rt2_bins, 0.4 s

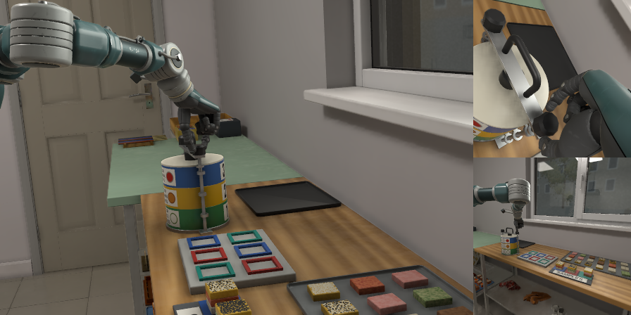R 374 -417 1050, 0 0 -100, 100 2 0, 20, tips 10 23 124, 20 71 125, 6 45 70, -10 41 62, -21 40 56. Base. Camera -594 -1382 1272, 74 65 -18, 65 -76 -7

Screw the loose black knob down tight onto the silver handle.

0 128 128 128 128 128 128 255 128 139 128 129 117 127 128 128 128 128 128 128 128 128 128 128 128 128
